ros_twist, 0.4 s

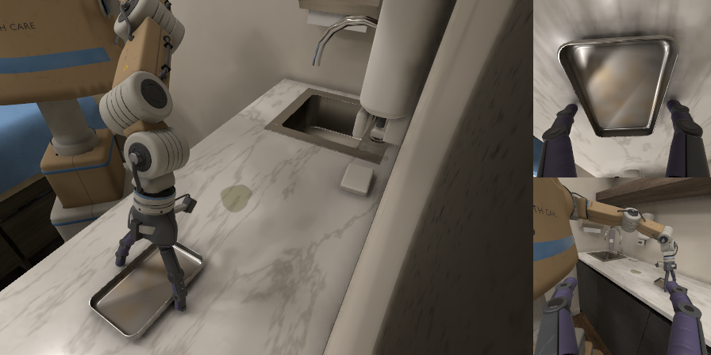R 282 -109 1125, 2 100 -7, 100 -2 7, 126, tips 0 -74 146, 0 74 147. L 605 236 928, 23 -25 -94, 75 67 0, 126, tips 0 75 146, 0 -74 146. Camera 929 341 1400, -73 23 -64, 28 96 3

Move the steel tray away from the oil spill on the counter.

right_twist: {linear: {x: 0.000, y: 0.000, z: 0.000}, angular: {x: 0.00, y: 0.00, z: 0.00}}
right_gripper: {position: 0.126}
right_thumb: {thumb_x: 0.000, thumb_y: 0.000, thumb_z: 0.000}
right_index: {index_x: 0.000, index_y: 0.000, index_z: 0.000}
left_twist: {linear: {x: -0.005, y: 0.004, z: 0.001}, angular: {x: 0.00, y: 0.00, z: 0.00}}
left_gripper: {position: 0.126}
left_thumb: {thumb_x: 0.000, thumb_y: 0.000, thumb_z: 0.000}
left_index: {index_x: 0.000, index_y: 0.000, index_z: 0.000}
